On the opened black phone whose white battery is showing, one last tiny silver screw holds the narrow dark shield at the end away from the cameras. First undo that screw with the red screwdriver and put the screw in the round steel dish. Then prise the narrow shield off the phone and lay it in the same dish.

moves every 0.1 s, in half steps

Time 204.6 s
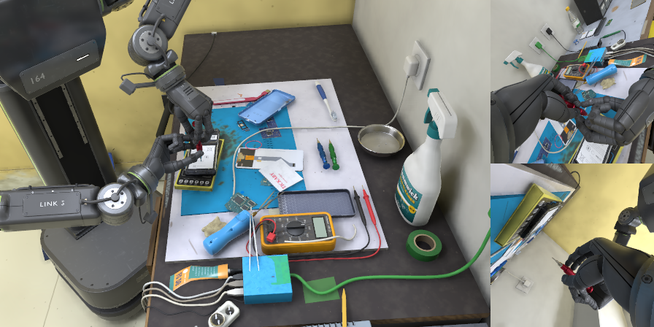C544 R467650416596491525475494597015t513525604i520552606m505553605r492533555l482533550e361633372 L468642416501600495416503555003t511468604i519457605m506449605r491464547l482465543e476562491

Rt500503500i500494500m500495500
Rt500504500i500494499m500494499
Rt500505499i499497499m500498499
Rt501513496i499495498m500496498r500500498l501500498
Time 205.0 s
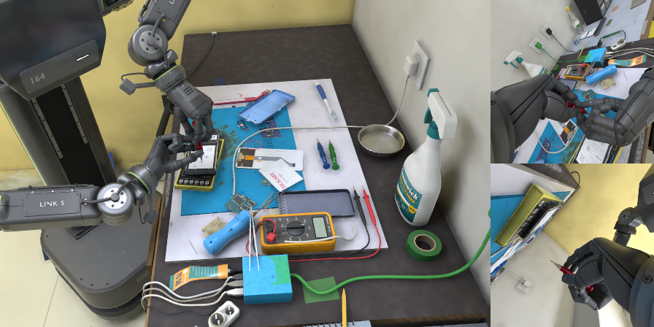C544 R467650416596491525474494596010t513526605i520547606m505549606r492533555l482533550e360633372 L468642416501600495416503555002t512468604i520457604m505449605r491464547l482465543e476562491

Rt502519493i498493497m499493496
Ri498492496r500500497
Rt502518493i498490496m499491496l501500498
Ri498489496m500491496r500500498
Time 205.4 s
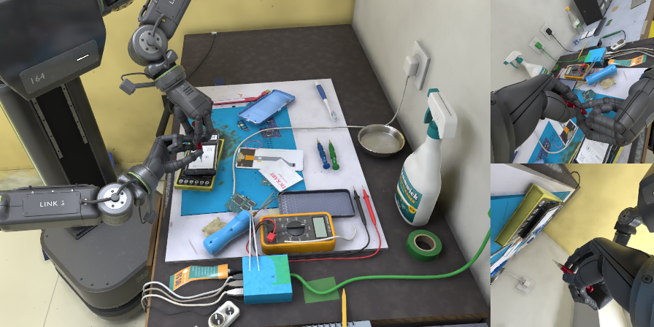C544 R467650416596491525474494596008t513528604i520548605m505549605r492533553l483533548e361633372 L468642416501600495416503555002t512468604i520457604m505449605r491464547l482465543e476562491

Rr500500498l500500498
Rr500500498l500500498
hold
Rr500500498l500500498
